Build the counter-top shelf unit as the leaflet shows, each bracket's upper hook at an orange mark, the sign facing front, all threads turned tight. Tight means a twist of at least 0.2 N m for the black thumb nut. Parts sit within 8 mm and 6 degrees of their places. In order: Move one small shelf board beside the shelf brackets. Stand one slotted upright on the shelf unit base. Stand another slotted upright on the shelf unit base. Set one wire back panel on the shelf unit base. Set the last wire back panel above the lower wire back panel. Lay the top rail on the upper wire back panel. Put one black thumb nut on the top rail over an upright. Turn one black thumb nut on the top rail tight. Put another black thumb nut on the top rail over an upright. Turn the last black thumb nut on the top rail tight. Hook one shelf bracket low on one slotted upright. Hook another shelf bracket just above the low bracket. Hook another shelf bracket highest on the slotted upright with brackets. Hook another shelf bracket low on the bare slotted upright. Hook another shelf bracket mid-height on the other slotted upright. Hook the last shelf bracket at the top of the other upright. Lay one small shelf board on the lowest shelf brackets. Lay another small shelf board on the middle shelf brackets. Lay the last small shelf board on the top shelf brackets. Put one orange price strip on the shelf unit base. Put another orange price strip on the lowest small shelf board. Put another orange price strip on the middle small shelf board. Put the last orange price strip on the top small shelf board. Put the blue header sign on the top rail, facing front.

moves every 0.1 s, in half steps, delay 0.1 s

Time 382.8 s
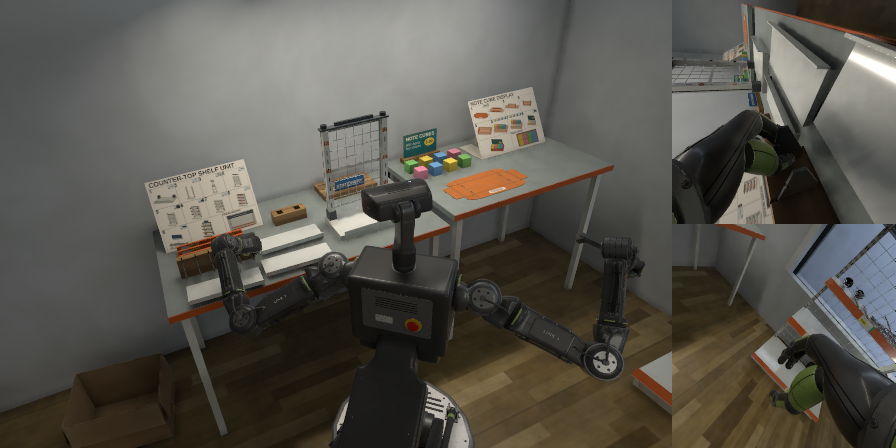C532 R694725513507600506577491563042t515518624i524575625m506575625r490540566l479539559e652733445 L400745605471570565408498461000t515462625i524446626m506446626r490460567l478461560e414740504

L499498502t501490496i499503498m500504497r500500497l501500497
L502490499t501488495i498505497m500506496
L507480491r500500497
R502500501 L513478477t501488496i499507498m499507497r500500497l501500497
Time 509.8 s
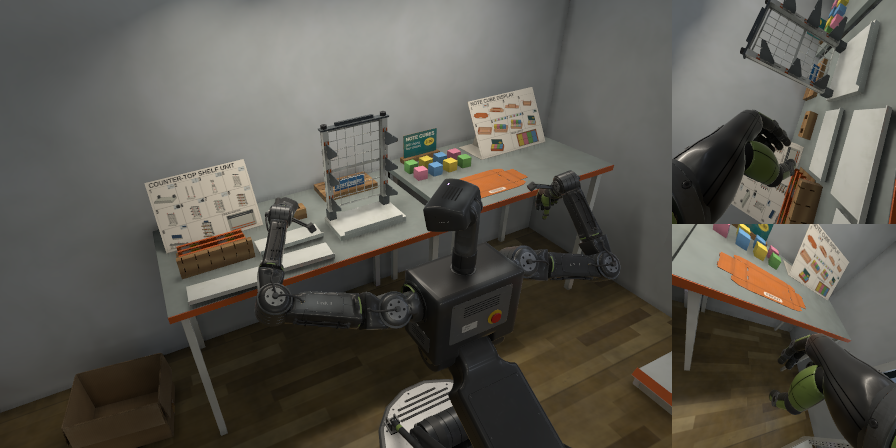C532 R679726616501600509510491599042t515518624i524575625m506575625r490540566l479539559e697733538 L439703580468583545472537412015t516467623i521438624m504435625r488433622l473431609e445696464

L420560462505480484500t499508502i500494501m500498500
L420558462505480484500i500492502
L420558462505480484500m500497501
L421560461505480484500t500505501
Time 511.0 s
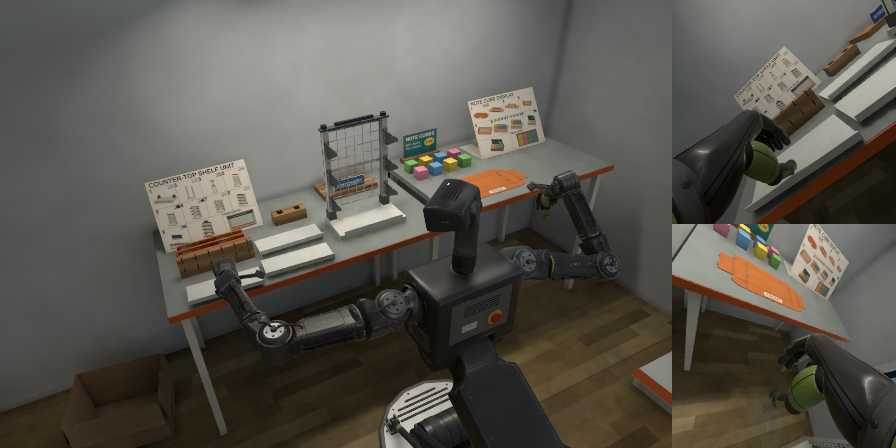C532 R679725616501600509510491599042t515518624i524575625m506575625r490540566l479539559e697733538 L388742556483588544529547417023t515472624i521434625m504434625r488433622l473431609e446710453

L477516492501494497500
hold
hold
L500498500
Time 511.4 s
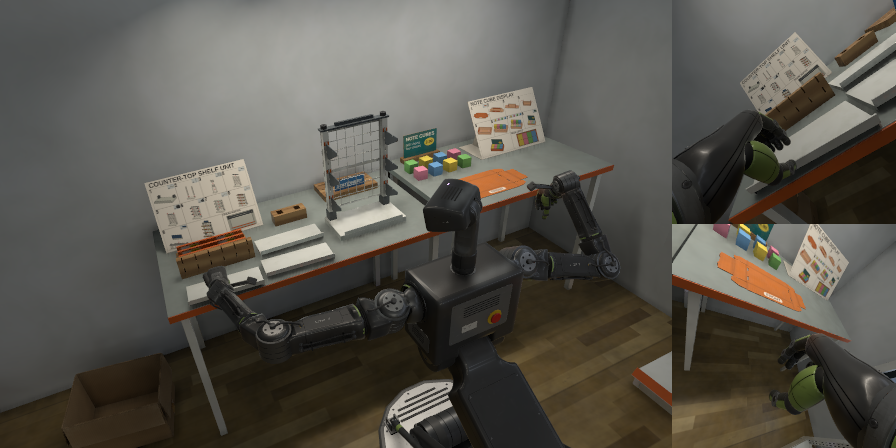C532 R679726616501600509510491599042t515518624i524575625m506575625r490540566l479539559e697733538 L385744555483588544531547418023t515472624i521434625m504434625r488433622l473431609e446710454

hold
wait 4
L503500505
hold
hold
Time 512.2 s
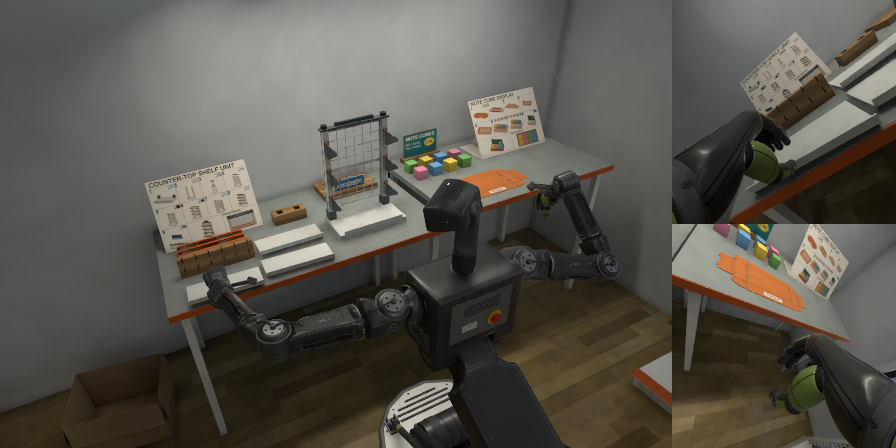C532 R679725616501600509510491599042t515518624i524575625m506575625r490540566l479539559e697733538 L386744555483588544531548418023t515472624i521434625m504434625r488433622l473431609e446710454

hold
L504516507497502499500
L508532514495504498500
L504538511
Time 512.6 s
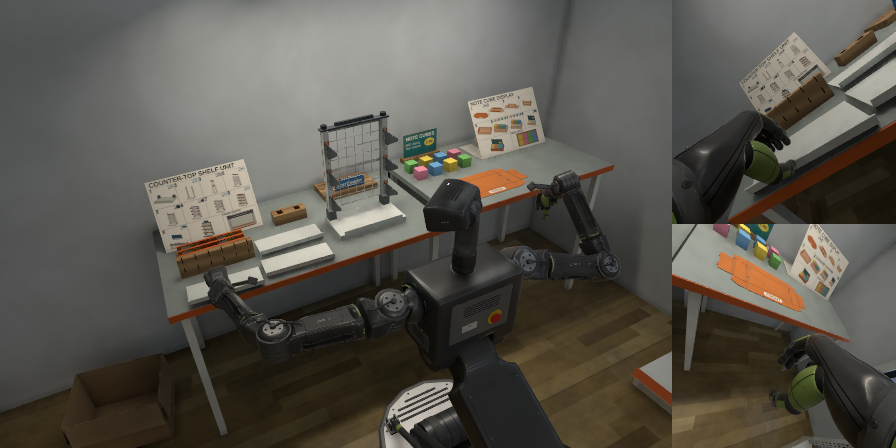C532 R679725616501600509510491599042t515518624i524575625m506575625r490540566l479539559e697733538 L386747556484589543531546417023t515472624i521434625m504434625r488433622l473431609e445710455

L500532504
L500518500
hold
L501500502
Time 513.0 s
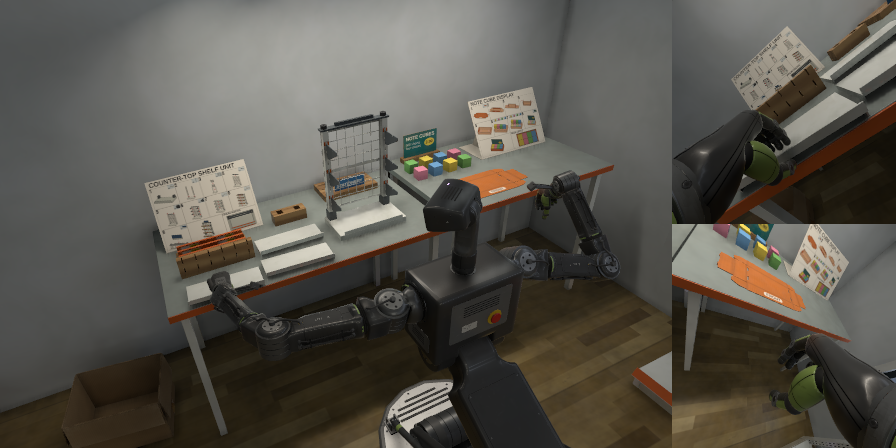C532 R679725616501600509510491599042t515518624i524575625m506575625r490540566l479539559e697733538 L387752556484589543530545416023t515472624i521434625m504434625r488433622l473431609e445710456

L499500503t500495500i500504500m500505500r500505500l500505500
hold
Li500505500m500505500r500505500l500505500
Lt500496500i500505500m500505500r500505500l500506500
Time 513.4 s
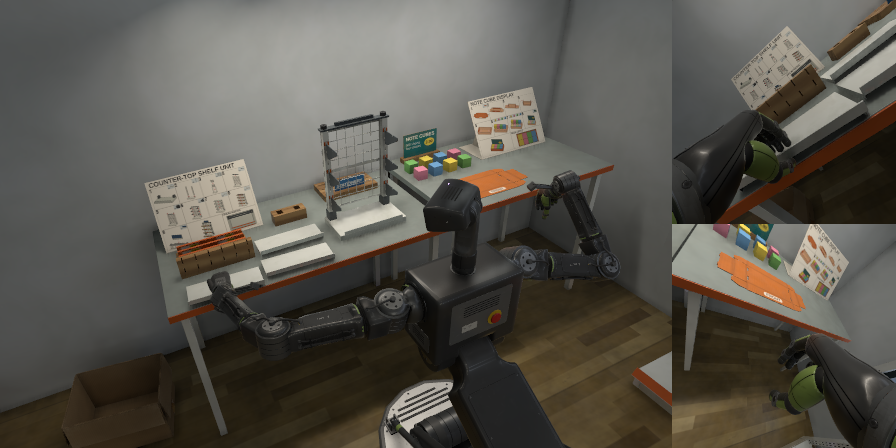C532 R679725616501600509510491599042t515518624i524575625m506575625r490540566l479539559e697733538 L387752557484589543530545416015t515468624i521438625m504438625r488438622l472436609e445710456

Lt500496500i500505500m500505500r500505500l500506500
Li500505500m500505500r500505500l500506500
Lt500496500i500505500m500506500r500505500l500506500
Lt500496500i500505500m500506500r500505500l500506500
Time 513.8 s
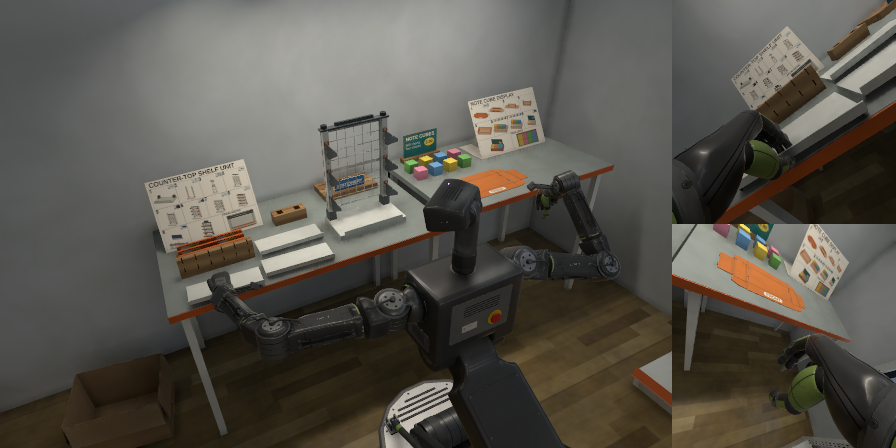C532 R679726616501600509510491599042t515518624i524575625m506575625r490540566l479539559e697733538 L387752557484589543530545416004t515463624i521444626m504445626r488444622l472444610e445710456

Lt500496500i500505500m500505500r500501500
Lt500497499i500502499m500502499r500502499l501505500
Lt501488495i499506497m500503497r500503499
Lt502480491i499509495m501505496r500504498
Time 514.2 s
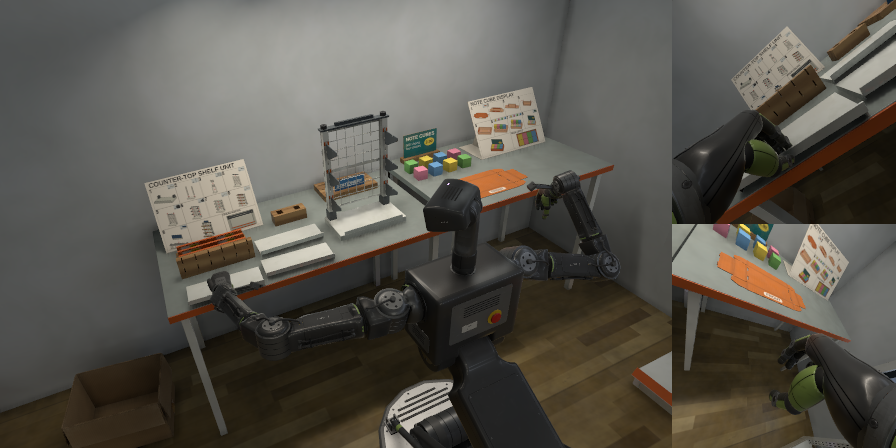C532 R679726616501600509510491599042t515518624i524575625m506575625r490540566l479539559e697733538 L387752557484589542530545416000t515462624i521447625m504446625r488445622l473449610e445710456

Lt502478490i499511495m501506496
Lt502480492m501507497r501504498
hold
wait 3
L500484500
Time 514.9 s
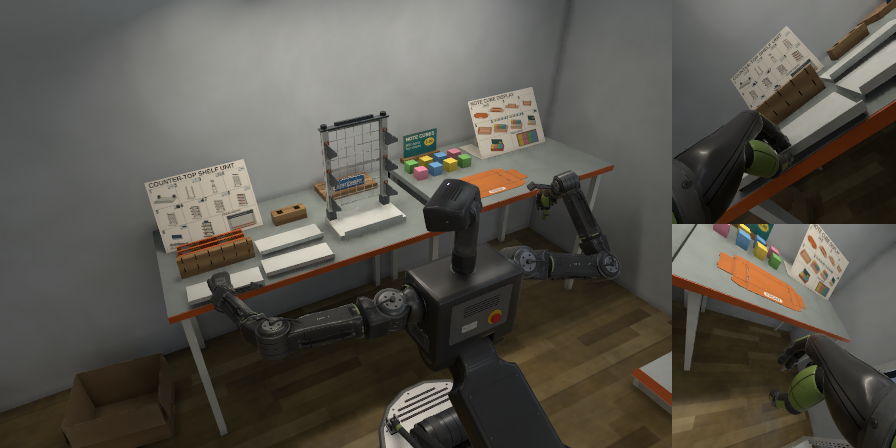C532 R679725616501600509510491599042t515518624i524575625m506575625r490540566l479539559e697733538 L387753557485589542530545416000t515460623i521447625m504447625r488445622l473450610e445710456

L500472500
L501464502
L501464502
L501464502
